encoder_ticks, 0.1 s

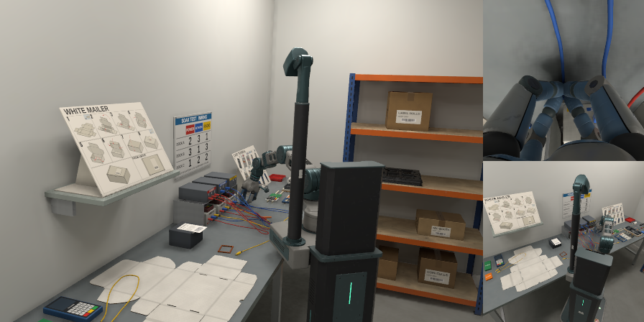R joints 14 -23 66 52 -18 45 -72, 790 130 22, 22 26 -94, -12 96 24, 5, tips 0 -9 156, 9 0 156, 0 15 158, -15 0 158. Torso joints 583. Base. Camera -1409 732 731, 95 -25 -20, -25 -97 3
2206,1791,2800,2639,1838,2561,1232,5,0,-9,156,9,0,156,0,15,158,-15,0,158,583,0,0,2048

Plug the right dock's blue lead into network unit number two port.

2204,1792,2794,2639,1836,2568,1234,0,0,-2,152,-3,0,149,0,-3,148,3,0,148,583,0,0,2048
